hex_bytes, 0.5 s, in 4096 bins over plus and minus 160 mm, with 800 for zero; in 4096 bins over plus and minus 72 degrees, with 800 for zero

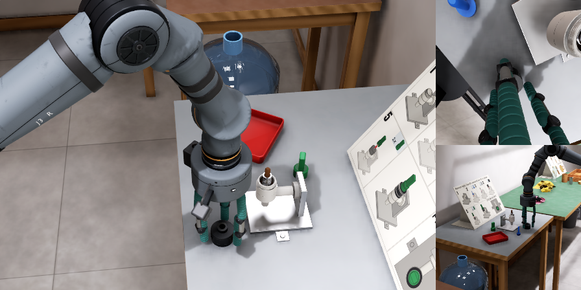R 2 910 661, 0 100 0, 93 0 37, 54. Camera 936, 0 72 69, 100 1 0

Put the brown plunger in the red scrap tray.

7EF80045280480898B935
